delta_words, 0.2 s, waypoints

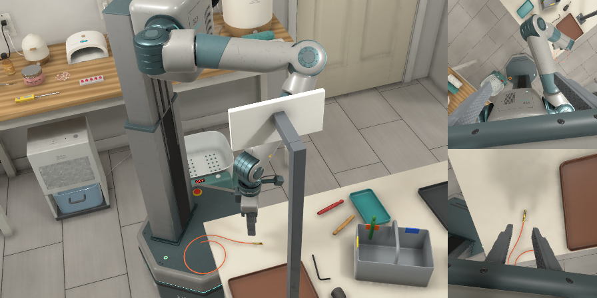R -1 1261 1026, 0 100 0, -10 0 -100, 40. L 72 467 1336, 0 100 0, -31 0 -95, 128. Camera 1350, -5 67 74, 100 7 0

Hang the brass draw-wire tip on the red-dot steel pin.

R right 1 down 4 L right 0 tipaway 0
